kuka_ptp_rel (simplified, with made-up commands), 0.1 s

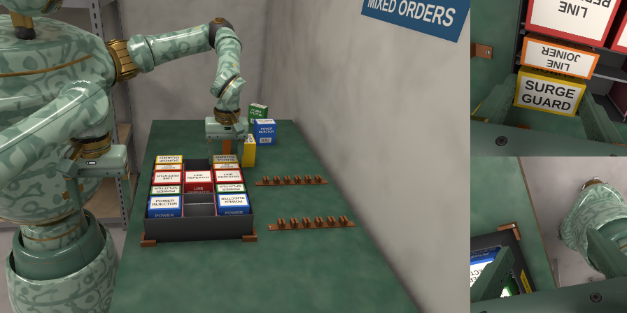R joints 97 24 -79 124 -133 125 105, 381 -60 127, 1 0 -100, -76 -64 0, 86. L joints -49 118 54 122 121 -88 32, 439 294 86, 0 0 -100, -76 -65 0, 69. Torso joints 230. Base. Camera 892 -378 558, -46 74 -49, 83 55 5

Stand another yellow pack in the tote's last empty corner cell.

L: PTP_REL {A1 -0.09, A2 0.07, A3 0.05, A4 -0.10, A5 -0.08, A6 0.08, A7 -0.09}
L: GRIP(85.8)
